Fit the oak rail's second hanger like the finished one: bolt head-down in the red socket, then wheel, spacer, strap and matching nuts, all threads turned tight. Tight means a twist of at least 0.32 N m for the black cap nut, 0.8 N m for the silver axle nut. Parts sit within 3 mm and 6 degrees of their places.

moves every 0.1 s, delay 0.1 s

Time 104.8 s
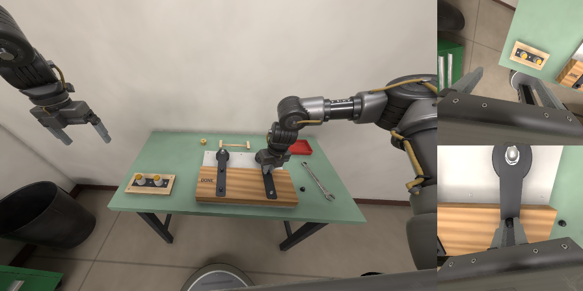C544 R554631347500600500599500514016e606539327 L396579338500600500600500508110e374499280

hold
R500500500499496500500
R500500500500476500500
R499499500500454500500
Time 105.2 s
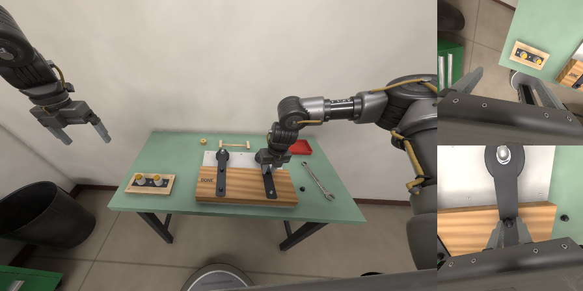C544 R554631346500600500599500514027e606539327 L396579338500600500600500508110e374499280

R500499500500442500500
R500500500500440500500e498492500
R500500499500440500500
R500500500500440500500
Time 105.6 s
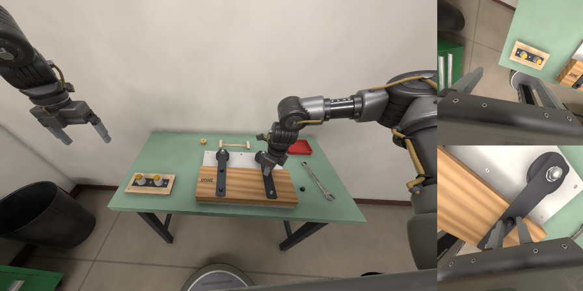C544 R554631346500600500565500576027e606537327 L396579338500600500600500508110e374499280

R500500500500440500500e497492500
R500499500500439500500
R500499500500440500500
R500500500500440500500e497493500
